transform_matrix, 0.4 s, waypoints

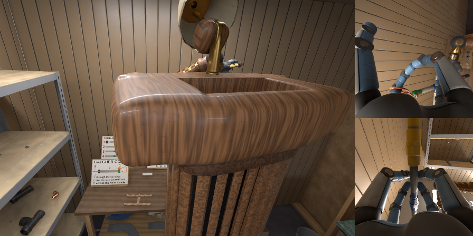R 594 -219 638, 46 89 0, -63 32 71, 30, tips 0 -25 178, 25 0 178, 0 25 178, -24 -1 178. L 461 -350 967, 60 -67 -44, -80 -46 -39, 0, tips 0 7 163, 121 0 174, 0 -8 162, -121 0 174. Base. Camera -453 298 1127, 86 -33 -39, -33 -94 5
right matrix: -0.628 -0.629 0.458 0.594 0.324 0.324 0.889 -0.219 -0.708 0.706 0.000 0.638; gripper: 0.030; thumb: 0.000 -0.025 0.178; index: 0.025 0.000 0.178; middle: 0.000 0.025 0.178; ring: -0.024 -0.001 0.178
left matrix: -0.060 -0.795 0.603 0.461 -0.585 -0.461 -0.667 -0.350 0.809 -0.393 -0.438 0.967; gripper: 0.000; thumb: 0.000 0.007 0.163; index: 0.121 0.000 0.174; middle: 0.000 -0.008 0.162; ring: -0.121 0.000 0.174
base: 0.000 0.000 0.000

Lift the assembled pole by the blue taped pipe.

right matrix: -0.658 -0.657 0.367 0.533 0.260 0.259 0.930 -0.191 -0.706 0.708 0.001 0.650; gripper: 0.015; thumb: 0.001 -0.015 0.174; index: 0.012 -0.006 0.172; middle: -0.007 0.015 0.173; ring: -0.015 0.005 0.174
left matrix: -0.130 -0.874 0.468 0.417 -0.631 -0.291 -0.719 -0.300 0.765 -0.389 -0.514 0.952; thumb: 0.000 0.004 0.160; index: 0.122 0.000 0.175; middle: 0.000 -0.003 0.159
